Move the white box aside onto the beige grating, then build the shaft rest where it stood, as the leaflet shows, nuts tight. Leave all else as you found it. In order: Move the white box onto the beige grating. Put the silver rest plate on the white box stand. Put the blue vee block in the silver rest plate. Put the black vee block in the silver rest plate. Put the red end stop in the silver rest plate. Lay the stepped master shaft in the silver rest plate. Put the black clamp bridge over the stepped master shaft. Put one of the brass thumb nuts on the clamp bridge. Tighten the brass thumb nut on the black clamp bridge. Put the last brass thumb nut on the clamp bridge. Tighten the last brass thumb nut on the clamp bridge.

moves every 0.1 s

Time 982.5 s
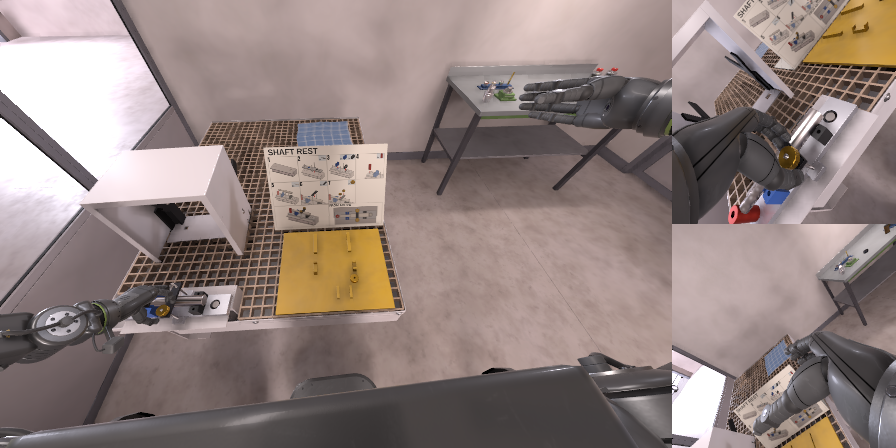C552 R573540343410521539544524587080t513490603i518589604m503590605r489590602l476588586e621580256 L389646296500600500476500403038t513486605i520436605m505435605r492466556l482467550e370537240

L498499498500517501500
L498500498500518501500
L500501499500519500500
L502501500500520500500
L504499502500517499500
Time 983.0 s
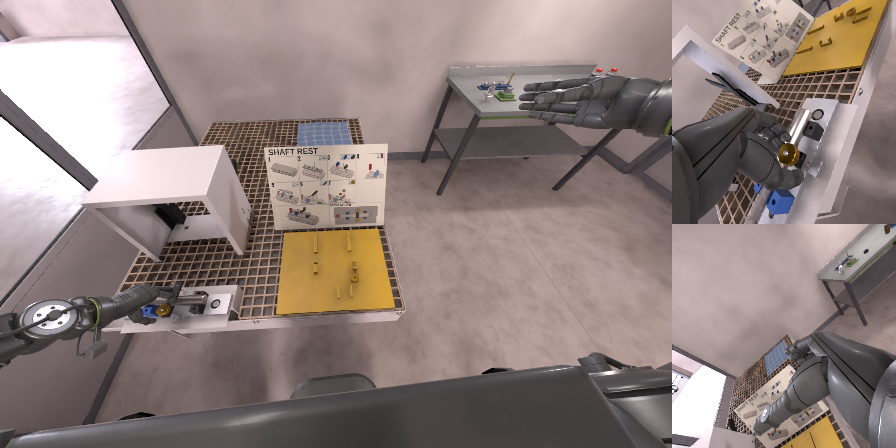C552 R573539343410521539544524587080t513490603i518589604m503590605r489590602l476588586e621580256 L389646296499600500452499412038t513486605i520436605m505435605r492466556l482467550e368547228

L504498506500511500500
L503497509
L499498513
L498498516
L498498518501500500500
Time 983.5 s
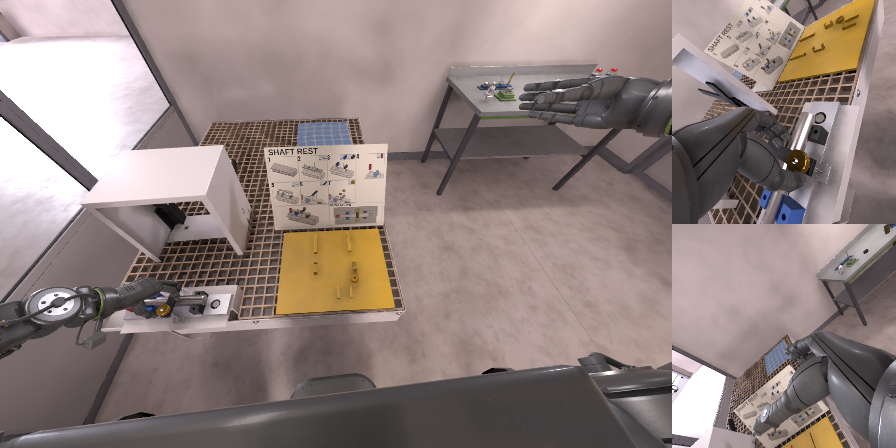C552 R573539343411521539544524587080t513490603i518589604m503590605r489590602l476588586e621580256 L389646300500600499446499416043t514491605i520436605m505435605r492466556l482467550e368551228

L502499518t499496500
L509499517t498492500
L514499513t501491499
L518499506t503490499
L518499498t504493499
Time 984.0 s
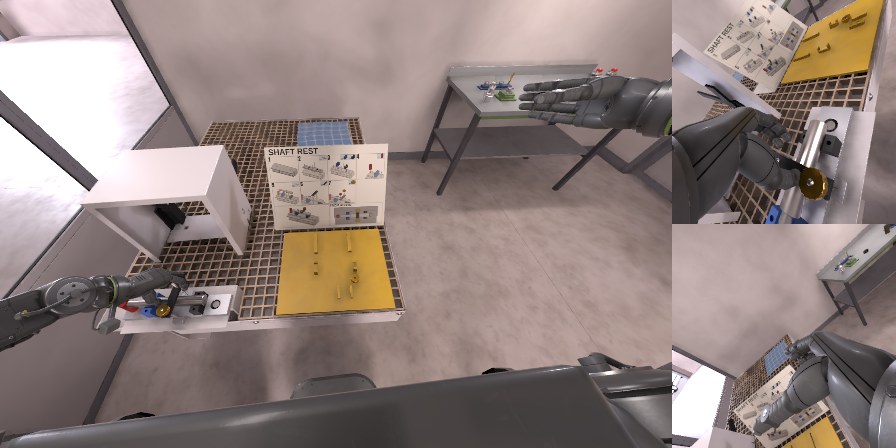C552 R573539343411521539544524587080t513490603i518589604m503590605r489590602l476588586e621579255 L393646306500600500446500416035t511483604i520436605m505435605r492466556l482467550e368557229

L516499490t504497500
L511499485
L505499483t500503501
L499500483t499505501
L492500484t499507501
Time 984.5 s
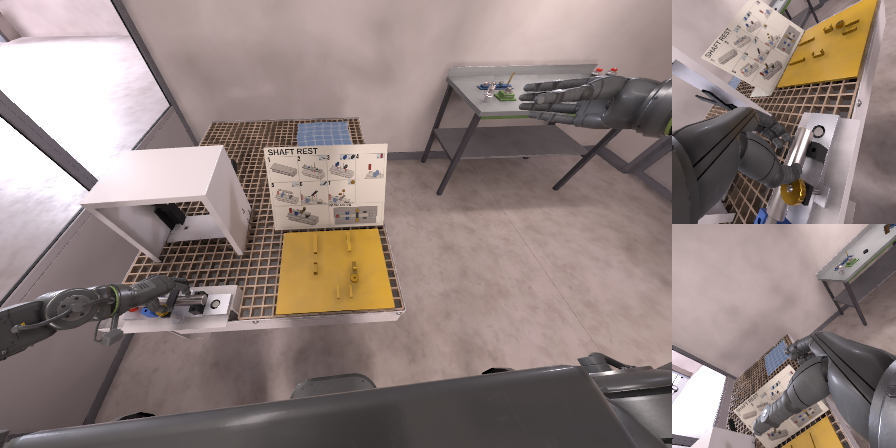C552 R573540343410521539544524587080t513490603i518589604m503590605r489590602l476588586e621580256 L396646301500600500446500416031t514479604i520436605m505435605r492466556l482467550e368553229

L487500487t498508501
L482500492t497512501
L481501494t495516501
L482502492t492516500
L484502491500498500500t489516500
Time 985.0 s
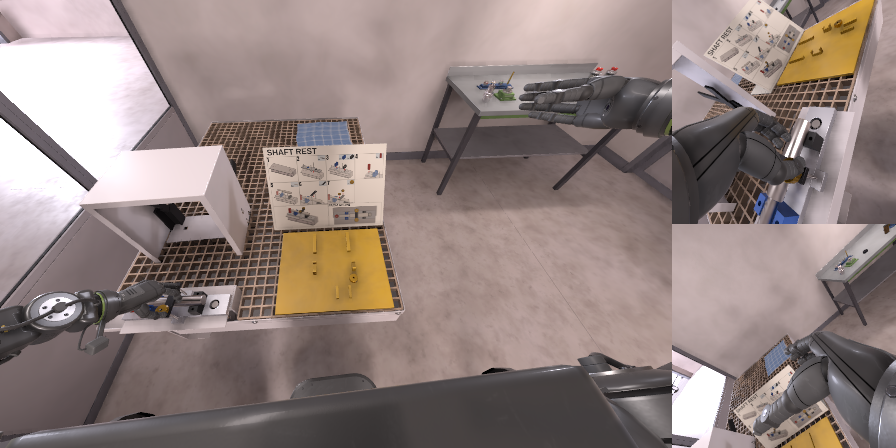C552 R573540343410521539544524587080t513490603i518589604m503590605r489590602l476588586e620580256 L390645298500600500447500416027t522475602i520436605m505435605r492466556l482467550e367550227

L487502492500493500500t487521501
L489502494500488501500t485526502
L488502494500484501500t483529501
L489501495500483501500t481532501
L497500499501483499500t495504499
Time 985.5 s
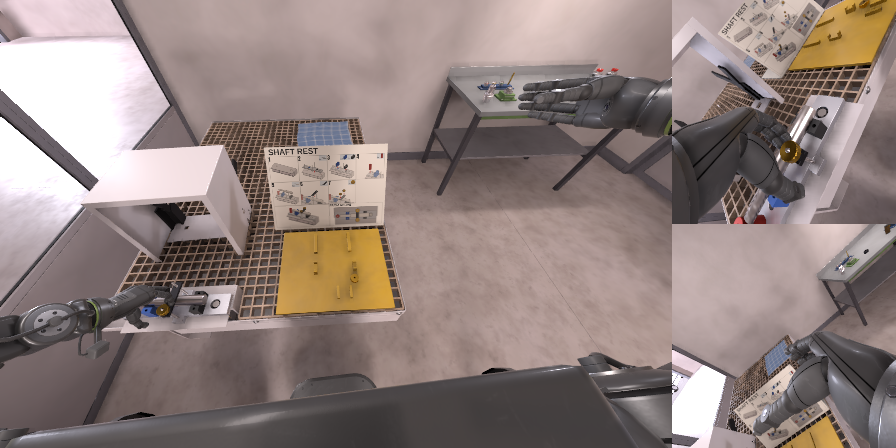C552 R572539343411521539544523587080t513490603i518589604m503590605r489590602l476588586e621579256 L387646296499600500464499407052t506501603i520436605m505435605r492466556l482467550e369545230

L505499501501484499500t504490501
L508500503500484499500t507486501i499500500
L507501501500485500500e506487528
L502500499500489500500e504493516
Lt501498500
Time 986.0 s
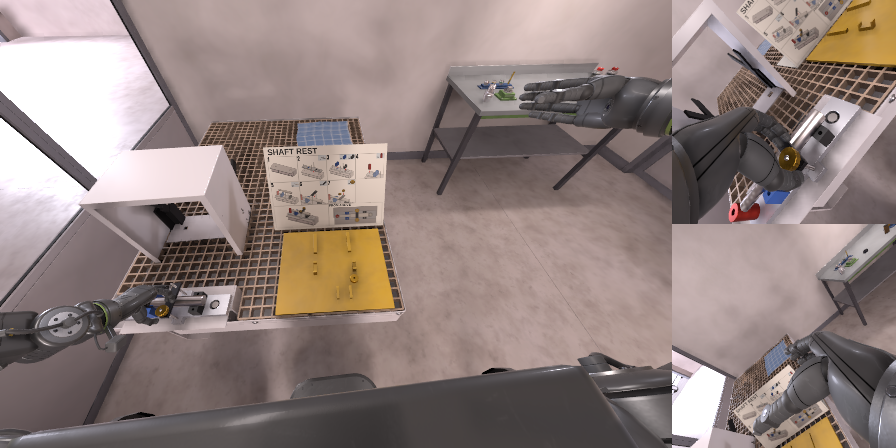C552 R573540343410521539544524587080t513490603i518589604m503590605r489590602l476588586e620579255 L389646296500600500483500402039t512487604i520435605m505435605r492466556l482467550e370535243

L498500497
hold
hold
Lt500499500i500502500m500501500
L501500499t500495500i500505500m500505500
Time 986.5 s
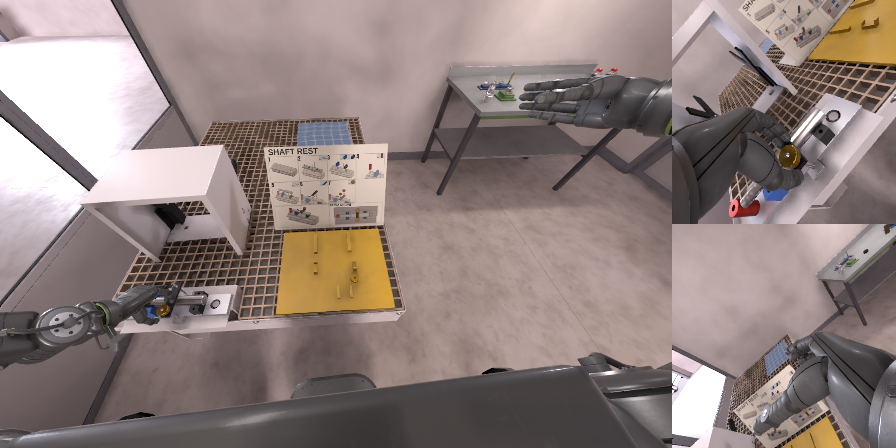C552 R573539343411521539544524587080t513490603i518589604m503590605r489590602l476588586e621580256 L389646296500600500483500401038t512486604i520435606m505435605r492466556l482467550e371535245

L500501499i500505500
Lt500495500i500505500m500505500
Lt500496500i500506500m500505500
Lt500496500i500506500m500505500
L500499499t500496500i500506500m500505500
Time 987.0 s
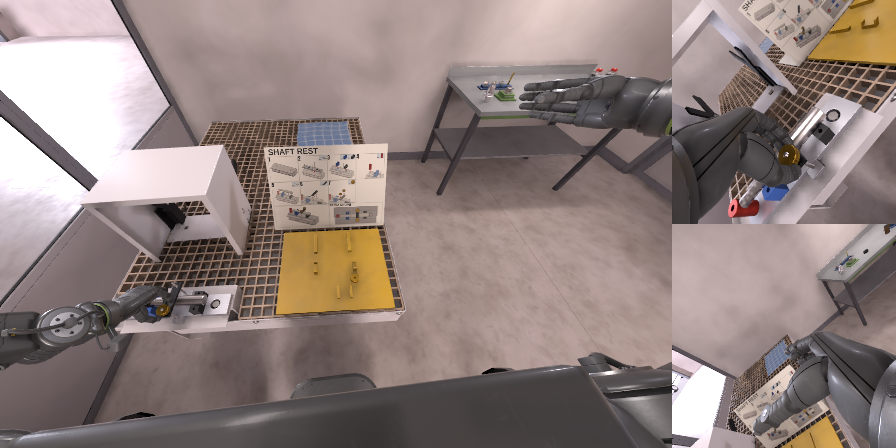C552 R573539343411521539544524587080t513490603i518589604m503590605r489590602l476588586e621580256 L389646296500600500483500401023t513480605i520444606m505444605r492466556l482467550e371536245

Lt500495500i500506500m500505500
Lt500495499i500504499m500502499
L500499498500501500500t502482495i499509497m500507497r500500498l500500499
L500500498500505500500t503471488i498514494m500513493l500500498
L500499499500510500500t503469486i497516493m500515493r500500497
L500499499500513500500t503468486i497517493m499516493l500500498
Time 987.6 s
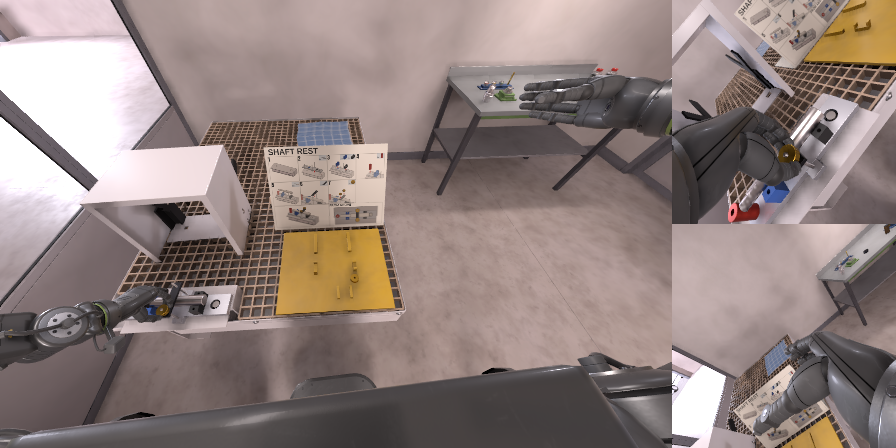C552 R573539343410521539544524587080t513490603i518589604m503590605r489590602l476588586e621580256 L389646296500600500477500403018t514477604i520446605m506445605r492466553l482467548e370536242

L500498499500515500500r500500498l501500498
L498499498500514501500r500500498
L499499498500514501500t500470486i498518493r500500498l500500498
L500499499500511500500
L501499499t497471487r500500498l500500498
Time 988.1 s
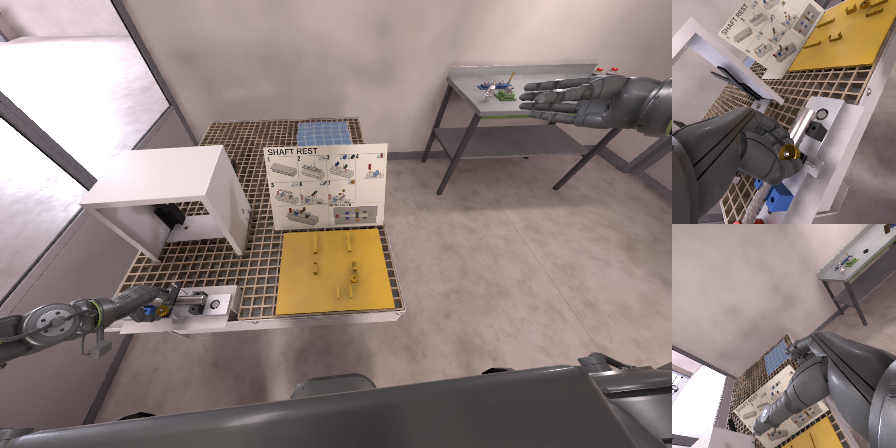C552 R573539343410521539544524587080t513490603i518589604m503590605r489590602l476588586e621580255 L388646296499600500461500408017t518476604i521445606m504446605r492467551l482467545e368545230

hold
L501499499500502500500
Lt495471487r500499498l500499499
hold
L500499498500504500500
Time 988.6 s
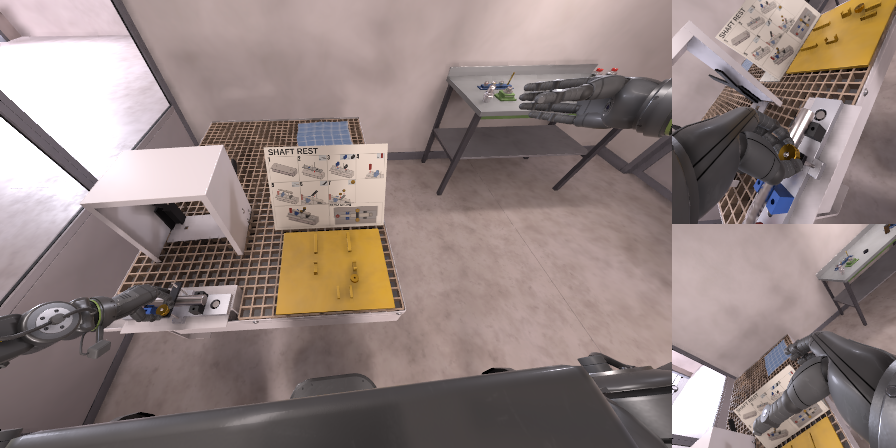C552 R573539343411521539544524587080t513490603i518589604m503590605r489590602l476588586e621580256 L389646296500600500459500409017t517476604i521446605m503447605r492466548l482466544e368547228

L500499498500511500500
L500499499500518500500t494471487r499499499l500499499
L501499499500523500500
L501499499500521500500t492471487
L500499499500515500500
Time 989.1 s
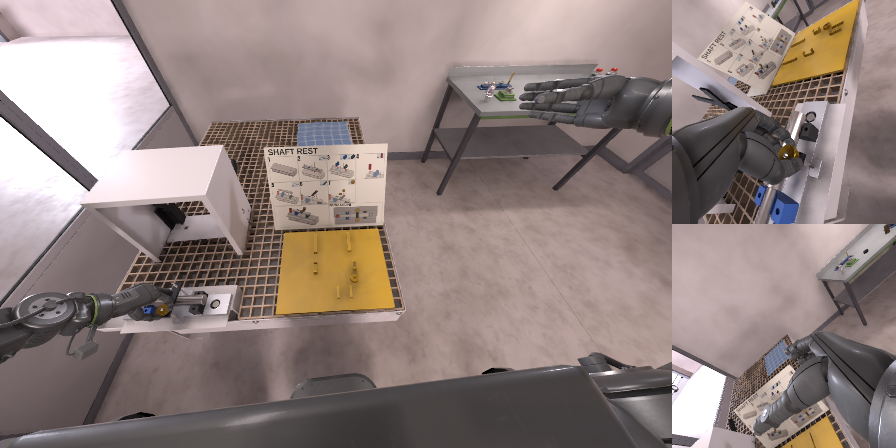C552 R573539343410521539544524587080t513490603i518589604m503590605r489590602l476588586e621580256 L389646296500600500439499421015t518475604i521448605m502447605r491465547l482465543e368550227

Lt491471487i496516494m502515493r500499500
hold
Lt489471487
hold
hold
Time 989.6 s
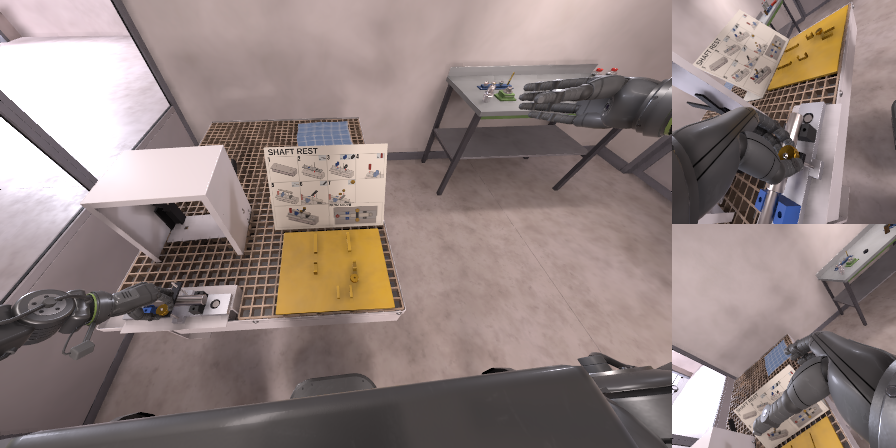C552 R573539343411521539544524587080t513490603i518589604m503590605r489590602l476588586e621579256 L389646296500600500436499423016t518476604i520448605m503446605r491464547l482465543e368551227

L499499499500505500500t488471486
L499499499500509500500
L499499499500509500500
hold
hold
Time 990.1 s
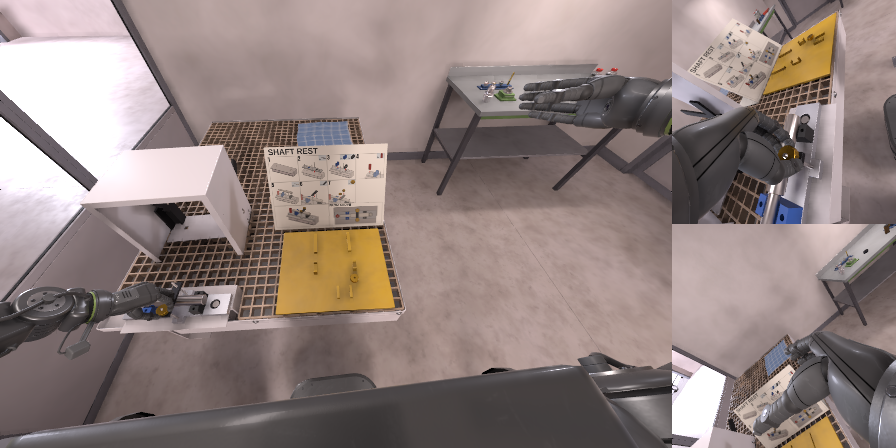C552 R573539343411521539544524587080t513490603i518589604m503590605r489590602l476588586e621579256 L389646296500600500430499429016t517476604i520448605m503446605r491464547l482465543e368552227

L499499500501502500500
hold
hold
L499499500500501500500
L499499500500503500500t488471486m501517492
L499499500500508500500
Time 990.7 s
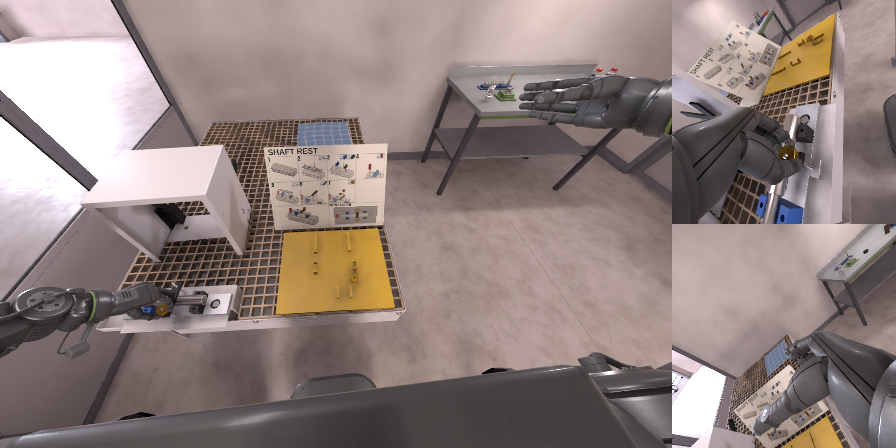C552 R573539343411521539544524587080t513490603i518589604m503590605r489590602l476588586e621579256 L389646296500600500429500429016t517476604i520448605m503446605r491464547l482465543e368552227

L499499500500510500500
hold
hold
hold
hold
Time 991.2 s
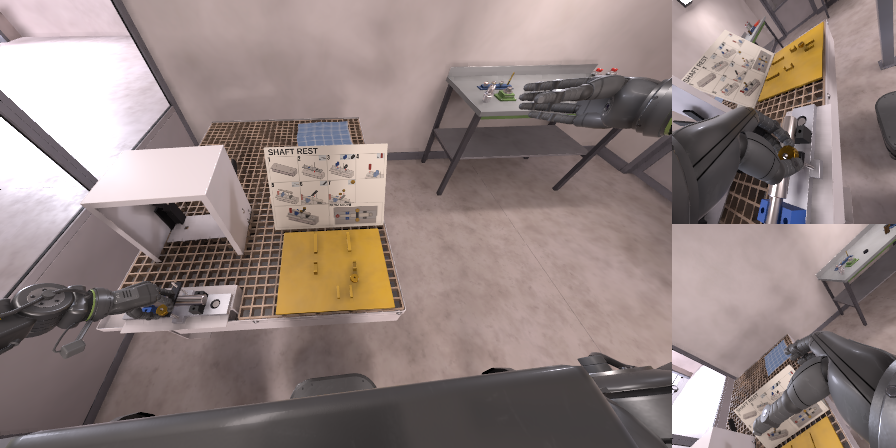C552 R573539343411521539544524587080t513490603i518589604m503590605r489590602l476588586e621579256 L389646296500600500424500435016t518475604i520448605m502446605r491464547l482465543e368554228

L499499500500510500500
L499499500500517500500
L499499500500517500500m502517491
hold
hold
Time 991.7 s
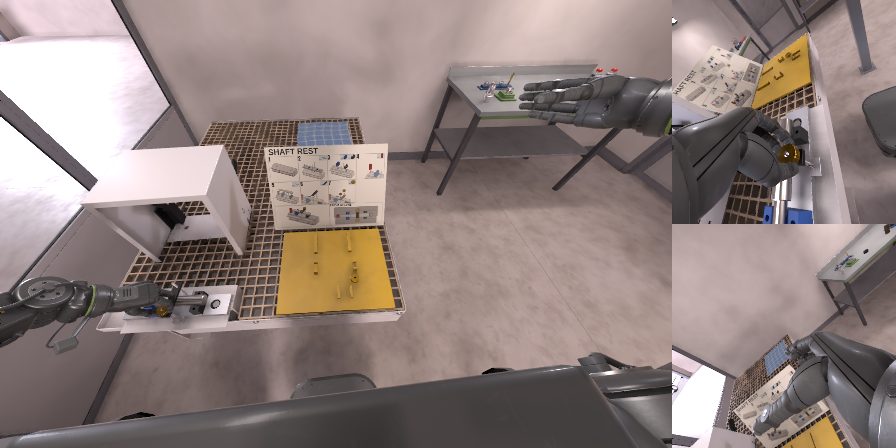C552 R573539343411521539544524587080t513490603i518589604m503590605r489590602l476588586e621579256 L389646296500600500415500447017t511476604i520446606m502447605r491464547l482465543e368556229

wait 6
L502499499
hold
hold
L502499499500502500500t497477492i498514495m503513494
Lt498492498i499505499m501504499
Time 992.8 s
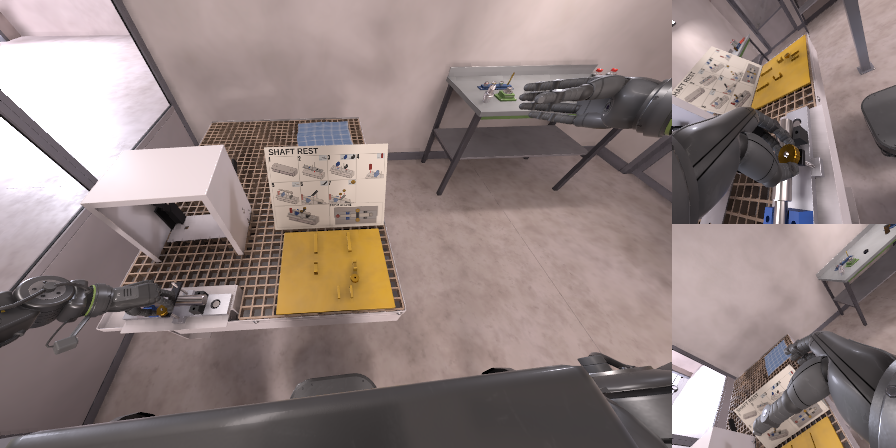C552 R573539343411521539544524587080t513490603i518589604m503590605r489590602l476588586e621580256 L389646296500600500415500448018t511477604i521446606m502447605r491464547l482465543e368556229

L502498498t500501500i500499500m499500500
Li499498500m499499500
L501499498t499501500i500498500m499498500
Lt499501500i500497500m500498500
Lt499504500i500494500m500495500r500501501l500501501
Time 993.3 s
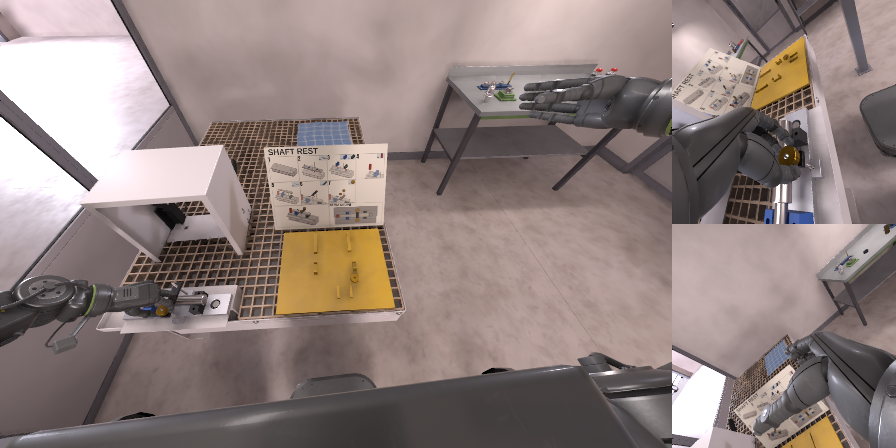C552 R573539343411521539544524587080t513490603i518589604m503590605r489590602l476588586e621580256 L389646296500600500414500449024t511480605i520443606m501444605r491464547l482465543e368556229

Lt500510499i500489499m501488499r500501504
Lt501514500i500486500m502484500r500501503l500502504
L500499499i500488500m503487500r500501506
Lm503493500l501502503
Ll501500504
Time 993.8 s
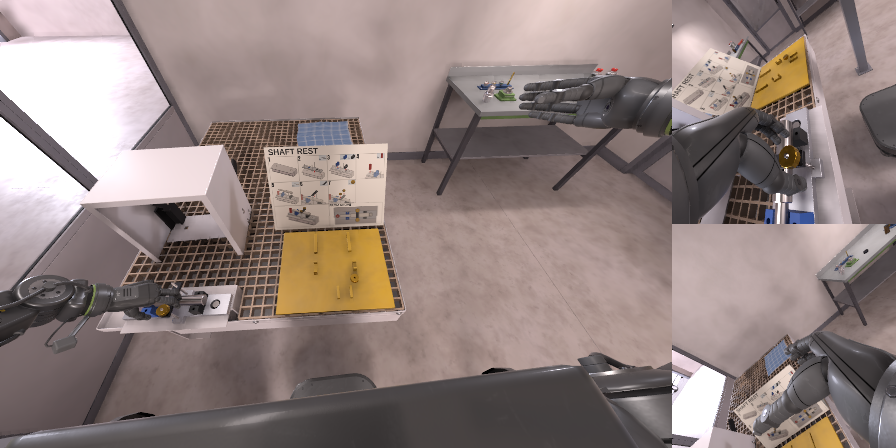C552 R573539343411521539544524587080t513490603i518589604m503590605r489590602l476588586e621580256 L389646296500600500414500449054t512494605i520428606m504427605r492466554l482468547e368556229

Lr500500502
Lm501499500
Lr500500501l500500501
hold
L500498499
L500493499
L501487499
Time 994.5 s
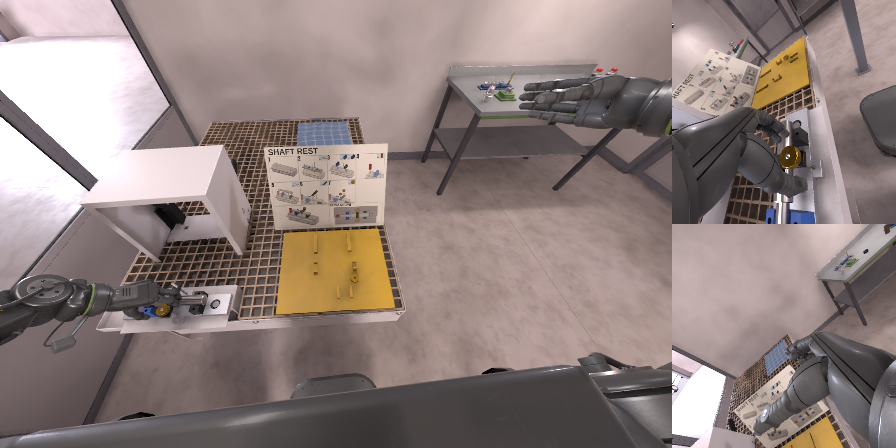C552 R573539343411521539544524587080t513490603i518589604m503590605r489590602l476588586e621580256 L389645296500600500414500449055t512495605i520427606m505426605r492466555l482467550e368556229

L506475500502498500500
L512467502504495499500
L523472505508490497500
L532485508511486495500
L539498510513483494500
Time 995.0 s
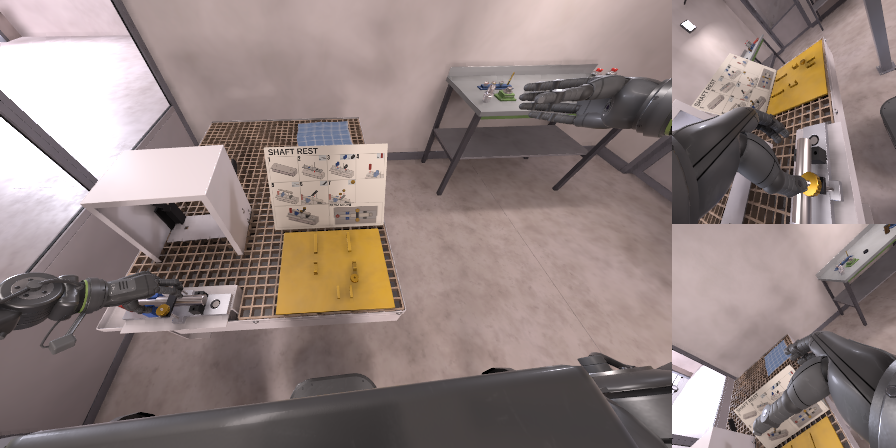C552 R573539343411521539544524587080t513490603i518589604m503590605r489590602l476588586e621580256 L396636299502600509420507440055t512495605i520427606m505426605r492466555l482467550e368548226

L543505511514482493500
L549509512514482494500
L555511513514483494500
L560511514512485495500
L562510513510488496500
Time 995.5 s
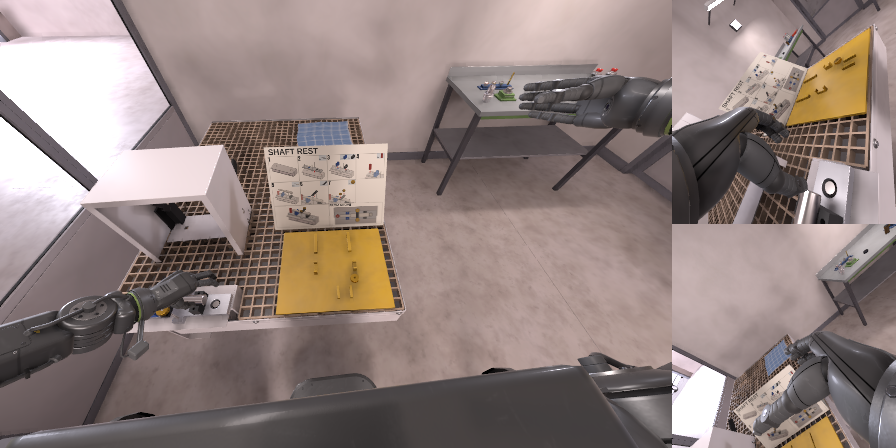C552 R573539343411521539544524587080t513490603i518589604m503590605r489590602l476588586e621579256 L417639305506596528437526427055t512495605i520427606m505426605r492466555l482467550e368554228

L563510512
L566510511503497501500e508558520
L569510511499502502500
L571509510496506504500
L572508511494510504500
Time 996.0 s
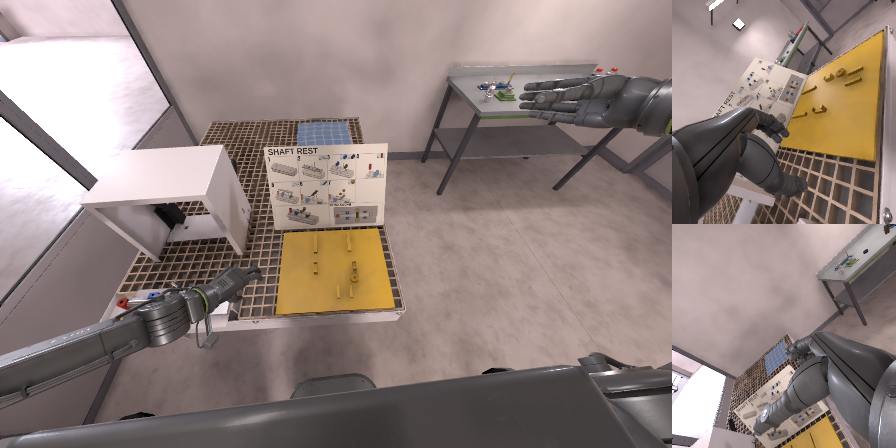C552 R573539343411521539544524587080t513490603i518589604m503590605r489590602l476588586e621579256 L443644310504595529438526426055t512495605i520427606m505426605r492466555l482467550e371576237

L572508512493513505500
L572508514493514504500
L571509515492515504500
L570509517492516504500e543528564
L569510518492518504500e547519565
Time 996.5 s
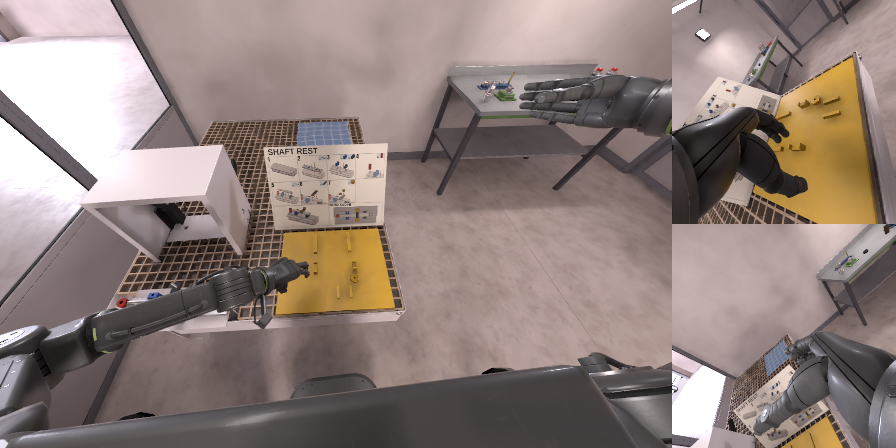C552 R573539343411521539544524587080t513490603i518589604m503590605r489590602l476588586e621579256 L472648316503598518423514437055t512495605i520427606m505426605r492466555l482467550e384594259

L568511520492519504500e551512565
L568511521492519503500e555507562
L568512522492519503500e560502559
L567511522492519503500e564497555
L562513520493517502500e564495547
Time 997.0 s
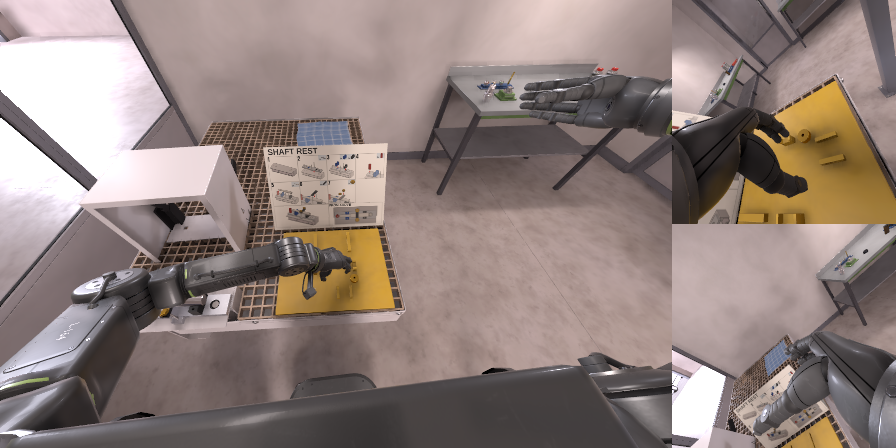C552 R573539343411521539544524587080t513490603i518589604m503590605r489590602l476588586e621579255 L499653325501600505409503459055t512495605i520427606m505426605r492466555l482467550e407597283

L555515518493515502500e561496536
L540517513495511501500e549499523
L523518507
L509514503
L502509500
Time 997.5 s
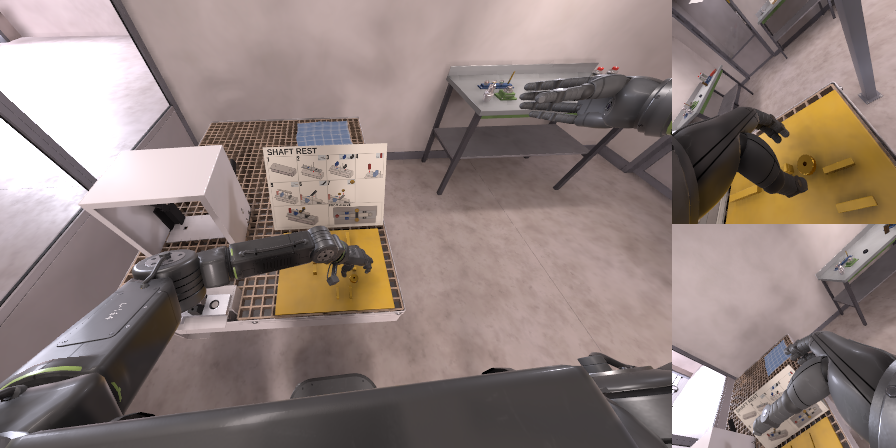C552 R572539343411521539544524587080t513490603i518589604m503590605r489590602l476588586e620579255 L512660329500600499404499471055t512495605i520427606m505426605r492466555l482467550e424597293

hold
hold
hold
hold
hold
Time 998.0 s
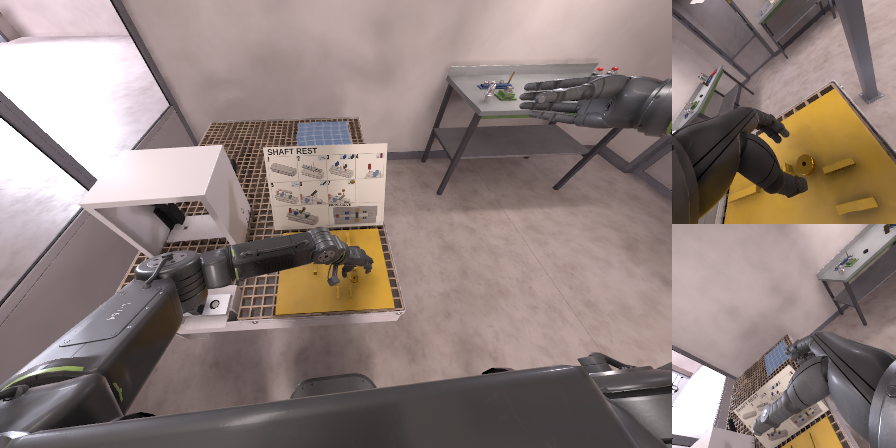C552 R573539343410521539544524587080t513490603i518589604m503590605r489590602l476588586e620579255 L512661329500600500404500470055t512495605i520427606m505426605r492466555l482467550e425598293

hold
L497499499
L496499499
hold
hold
hold
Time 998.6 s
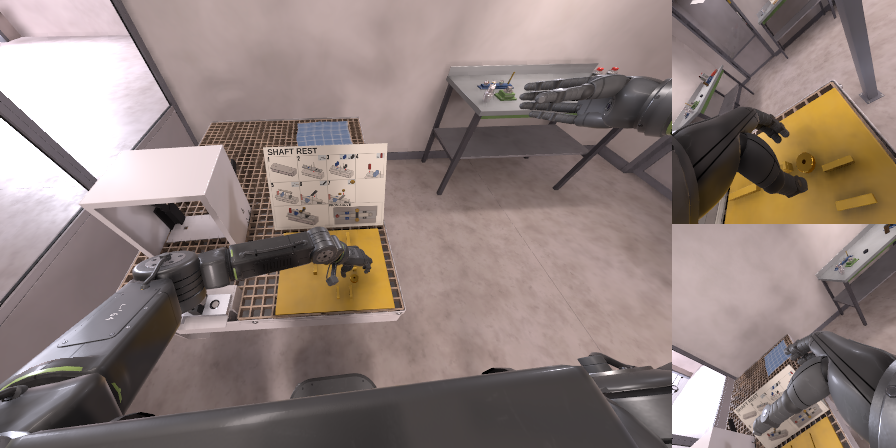C552 R573539343410521539544524587080t513490603i518589604m503590605r489590602l476588586e620579255 L512661329500600500404500470055t512495605i520427606m505426605r492466555l482467550e424598292

L499500498
L499504498500501500500t500495500i500504500m500505500
L499510498
L499518498i500504500m500505500
L499523498t500496500i500505500m500505500
L499523498t500496500i500505500m500505500
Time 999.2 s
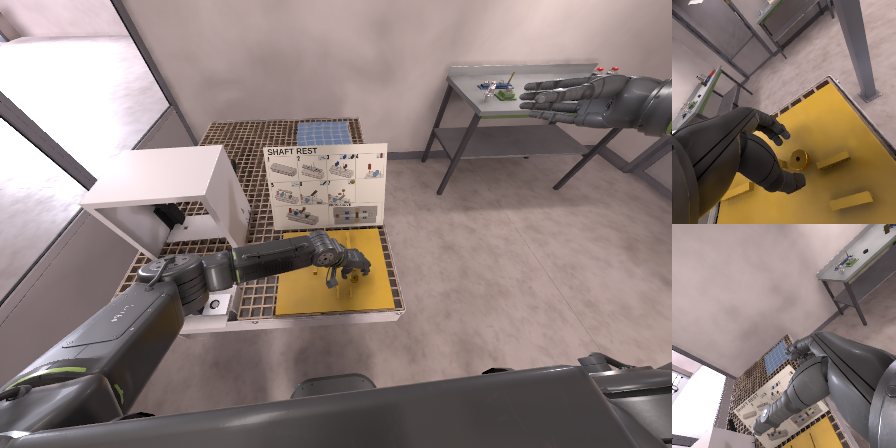C552 R573539343410521539544524587080t513490603i518589604m503590605r489590602l476588586e620579255 L511665329500600499404500471045t512490605i520432606m505432605r492466555l482467550e425599292

L500518498501500500500t500496500i500505500m500505500
L500512498t500496500i500506500m500505500
Lt500496500i500506500m500505500
Lt500496500i500506500m500505500
Lt500496500i500506500m500505500
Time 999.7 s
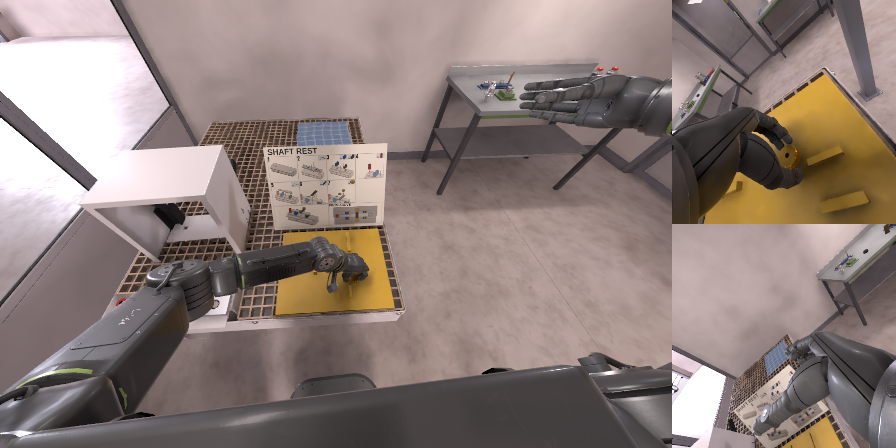C552 R573539343410521539544524587080t513490603i518589604m503590605r489590602l476588586e620579255 L512671329500600500404500471031t512484605i520441606m505440605r492466555l482467550e427602290

Lt500495500i500506500m500505500
Lt500495500i500506500m500505500
Lt500495500i499507500m500505500
Lt500499500i499502500m500501500
Lt501491498i499505498m500503498r500500499
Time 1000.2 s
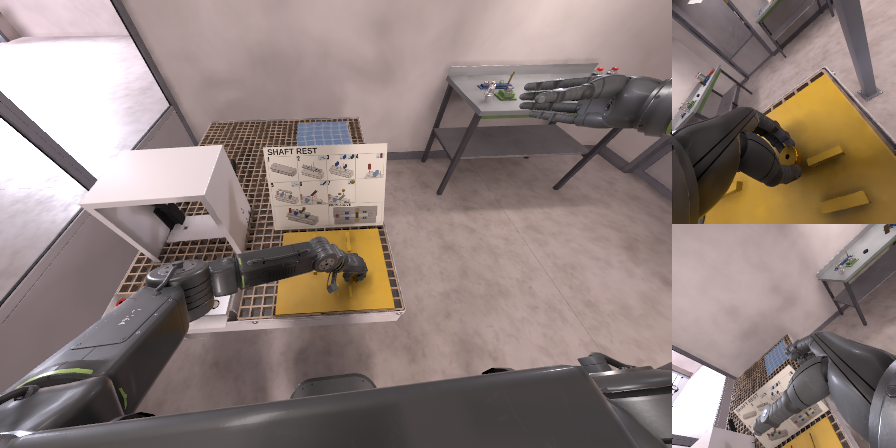C552 R573539343410521539544524587080t513490603i518589604m503590605r489590602l476588586e620579255 L512671329500600500404500471022t512481605i520447606m505445606r492466555l482467550e427602290

Lt502483495i499508497m500506497r500500497l500500498
L498496499t502478493i498511496m500509496l501500498
L498489499
L493479498501498499500t502479493i498512496m499511496r500500498l501499498
L483469496503495498500r500500498
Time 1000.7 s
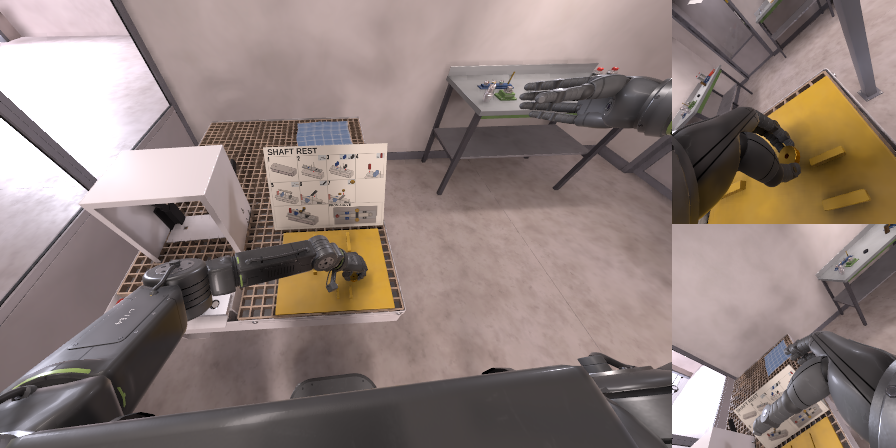C552 R573539343410521539544524587080t513490603i518589604m503590605r489590602l476588586e620579255 L511668329500600500404500471019t513478604i520447606m505445605r492466552l483467548e426601290

L469466494507490496500r500500498l500500498
L454470492510485494500
L444477490511482493500t501479493r500500498l500500498
L438480489512480492500
L436482489512479493500
